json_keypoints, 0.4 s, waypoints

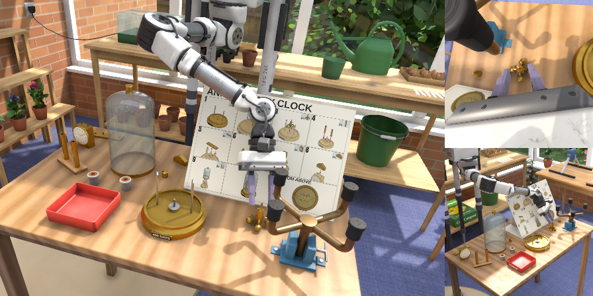R 784 251 70, 54 19 -82, 35 -94 1, 38. Base. Camera 1423 264 567, -85 -17 -50, -24 97 9
{"arm": {"points": [718.8, 228.1, 168.3, 773.5, 278.2, 69.6, 793.8, 224.0, 70.3]}, "base": [0.0, 0.0, 0.000]}

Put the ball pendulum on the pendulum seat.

{"arm": {"points": [728.6, 232.7, 142.7, 790.6, 264.6, 44.5, 797.4, 245.8, 44.7]}}
